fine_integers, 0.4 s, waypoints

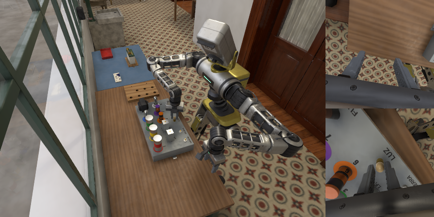R 299 -37 98, 0 0 -100, -86 51 0, 21. L 324 403 207, 0 0 -100, -6 -100 0, 60. Base. Camera 697 768 1020, -27 -68 -69, -92 38 -2
29885,-3740,9752,-15488,27319,32,2119,32363,40298,20742,-31393,927,-75,6012,0,0,0

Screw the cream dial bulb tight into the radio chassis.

29913,-3721,9739,-15453,27343,27,1588,32386,40298,20751,-31378,1022,-61,6012,-5,-3,0
